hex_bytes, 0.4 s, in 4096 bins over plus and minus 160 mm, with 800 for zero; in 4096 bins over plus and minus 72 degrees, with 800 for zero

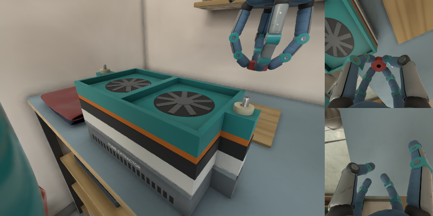R 313 17 43, 0 100 0, 100 0 10, 20, tips 0 -20 123, 75 0 122, 0 14 124, -32 0 123. L 157 42 252, -1 100 0, 38 1 93, 23, tips 0 18 123, 19 0 122, 0 -19 123, -18 0 123. Base. Head 47 27. Camera 245, 0 45 89, 100 0 0

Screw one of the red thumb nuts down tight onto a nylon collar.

800800800800800800D628008008008008008008008008008008008008835B47FB8027F964AEE0800800800800800800800800800800800800800800800800800
